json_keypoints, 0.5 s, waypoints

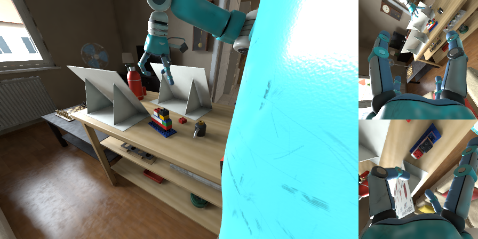R 439 -444 259, 25 -8 -97, 31 95 0, 45, tips 0 -29 111, 97 0 108, 0 29 111, -96 0 108. L 421 310 407, 13 -96 -26, -96 -7 -26, 126, tips 0 73 123, 73 0 123, 0 -73 123, -73 0 123. Base. Head -60 30. Camera 122 -78 340, 44 -75 -50, -86 -51 0
{"right": {"points": [409.5, -434.9, 374.6, 429.3, -475.5, 258.8, 449.4, -413.5, 258.8], "thumb": [0.0, -29.2, 111.0], "index": [96.5, 0.0, 108.3], "middle": [0.0, 29.4, 111.4], "ring": [-96.4, 0.0, 108.2]}, "left": {"points": [405.0, 425.1, 437.9, 350.5, 305.4, 388.4, 491.4, 315.0, 425.7], "thumb": [0.0, 72.7, 123.1], "index": [72.8, 0.0, 123.1], "middle": [0.0, -72.8, 123.1], "ring": [-72.8, 0.0, 123.1]}, "base": [0.0, 0.0, 0.000], "head": [-1.041, 0.528]}

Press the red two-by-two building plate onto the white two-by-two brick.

{"right": {"points": [349.2, -392.8, 466.9, 397.6, -442.8, 363.5, 418.4, -378.6, 364.1], "thumb": [0.0, -29.7, 111.2], "index": [96.3, 0.0, 108.5], "middle": [0.0, 30.2, 111.2], "ring": [-96.3, 0.0, 108.3]}, "left": {"points": [404.9, 425.1, 437.5, 350.4, 305.4, 388.1, 491.4, 315.1, 425.3]}, "base": [-0.4, 0.0, -0.001], "head": [-1.025, 0.526]}
